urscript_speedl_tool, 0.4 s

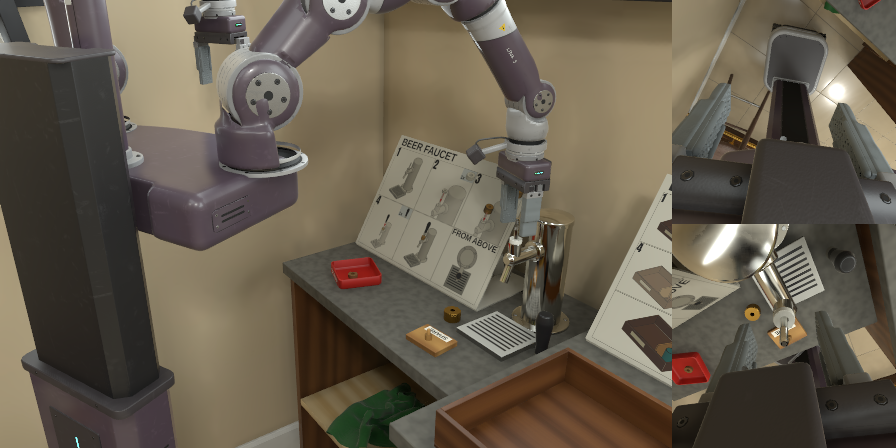R 317 437 1024, 0 100 0, 27 0 -96, 56. L -228 213 1258, 0 100 0, 83 0 -55, 94. Base. Camera 674, -1 39 92, 100 2 0

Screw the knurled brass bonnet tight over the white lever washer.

speedl(in_tool([-0.049, -0.055, -0.117, -0.01, -0.01, -0.41]), a=5) # right
rq_move(102) # right
speedl(in_tool([0.000, 0.000, 0.000, 0.00, 0.00, 0.00]), a=5) # left
rq_move(0) # left
set_base([0.000, 0.000, 0.000])
